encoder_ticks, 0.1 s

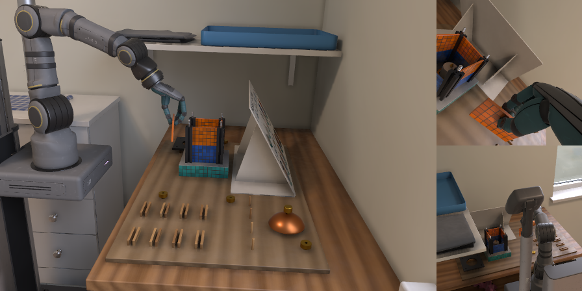R joints 29 -15 16 123 21 37 -27, 435 -36 1025, 1 0 -100, 100 3 1, 2, tips 13 32 105, 21 45 106, 6 47 105. Torso joints 495. Base. Camera 630 -1106 1344, -6 94 -34, 100 7 3
2377,1879,2226,3444,2285,2466,1741,2,13,32,105,21,45,106,6,47,105,495,0,0,2048

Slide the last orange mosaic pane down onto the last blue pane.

2373,1869,2340,3400,2208,2488,1922,0,14,38,103,20,42,105,5,46,105,495,0,0,2048
